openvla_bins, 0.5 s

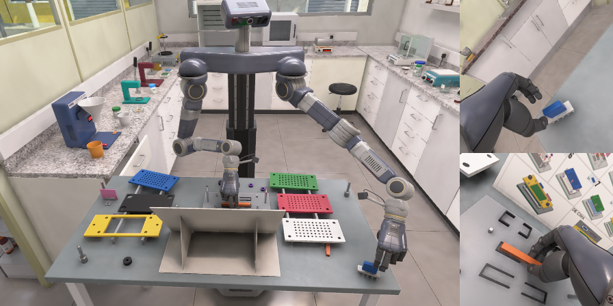R 18 214 1212, 3 84 55, -8 55 -83, 7, tips 15 34 125, 24 56 125, 6 57 125, -10 43 56, -22 42 51. L 474 342 905, -2 89 46, 41 -41 81, 33, tips 15 -23 124, 23 -71 125, 6 -71 125, -10 -40 66, -21 -39 60. Base. Camera 854, -2 -85 -52

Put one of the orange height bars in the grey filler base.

128 128 128 128 128 128 31 126 109 134 130 138 131 128 136 130 128 128 128 128 128 128 117 145 145 128 128 128 88 128 128 128 128 128 128 128 128 128 128 128 128 128 128 128 128 128 128
